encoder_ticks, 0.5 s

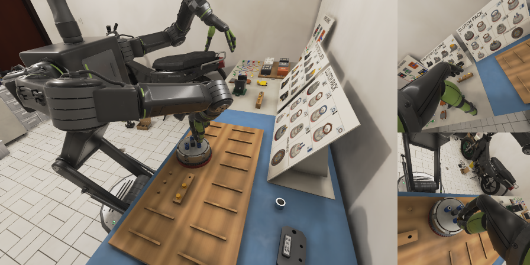R joints 98 26 -109 71 -41 78 83, 481 -89 108, 2 -1 -100, -67 74 -2, 0, tips 16 37 124, 23 57 126, 5 44 121, -10 43 56, -22 42 51. L joints 91 58 -56 106 73 -97 41, 496 293 317, 0 0 -100, -100 0 0, 96, tips 15 12 123, 21 -106 124, 4 -106 125, -13 -107 122, -28 -104 102. Torso joints 376. Base. Camera 624 -566 505, -23 77 -60, 97 24 -7
3161,2341,804,2860,1580,2940,2991,0,16,37,124,23,57,126,5,44,121,-10,43,56,-22,42,51,3088,2713,1411,3251,2884,942,2512,96,15,12,123,21,-106,124,4,-106,125,-13,-107,122,-28,-104,102,376,0,0,2048

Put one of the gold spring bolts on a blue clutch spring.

3249,2485,702,3120,1505,2547,3475,0,22,54,118,20,43,121,6,49,123,-11,43,56,-22,42,50,3087,2715,1412,3250,2884,944,2510,96,15,12,123,21,-106,124,4,-106,125,-13,-107,122,-28,-104,102,376,0,0,2048
